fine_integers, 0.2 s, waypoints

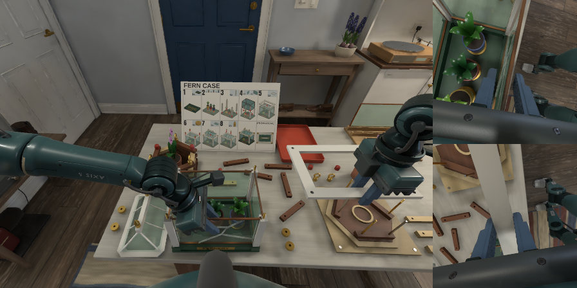R 376 -331 244, -2 0 -100, -100 0 2, 26. L 353 6 152, -1 -48 -88, -100 0 1, 24. Base. Head 0 42. Camera 113 0 634, 74 0 -67, 0 -100 0
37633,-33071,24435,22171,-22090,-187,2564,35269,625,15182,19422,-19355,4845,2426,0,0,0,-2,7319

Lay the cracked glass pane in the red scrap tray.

37645,-33048,24596,22223,-22137,-67,1779,35228,623,15181,19427,-19354,4847,1934,-10,-18,-1,13,7318
